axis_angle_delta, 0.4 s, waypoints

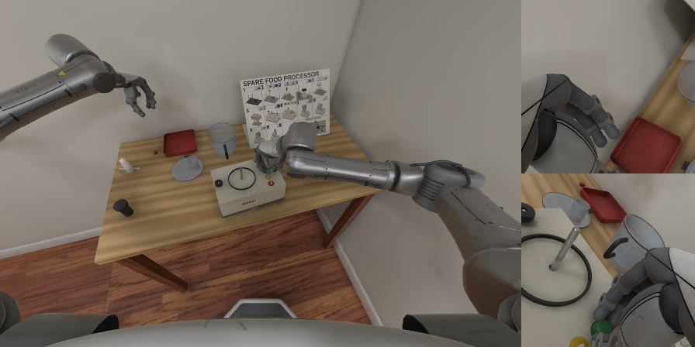R 599 -16 121, 1 1 -100, 69 72 1, 12, tips 16 36 134, 26 63 135, 7 65 135, -11 43 68. L 732 396 283, 0 0 -100, -98 20 0, 33, tips 15 -26 134, 25 -75 135, 7 -75 135, -11 -44 72. Base. Head 0 52. Camera 132 2 687, 62 0 -79, 0 -100 0

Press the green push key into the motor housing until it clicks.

right position: 0.0 0.0 0.5; rotation: -0.74 -0.65 -0.17 0.3; gripper: 0.7; thumb: 0.1 0.5 -0.1; index: -0.1 -0.2 -0.1; middle: 0.0 -0.1 -0.1; ring: 0.0 0.1 -0.3
left position: 0.0 0.1 -0.1; rotation: 0.16 -0.91 -0.39 0.9; gripper: 3.3; thumb: 0.0 0.0 0.0; index: 0.1 0.1 0.0; middle: -0.1 0.0 0.0; ring: 0.0 0.0 0.0
base: 0.0 0.0 0.0
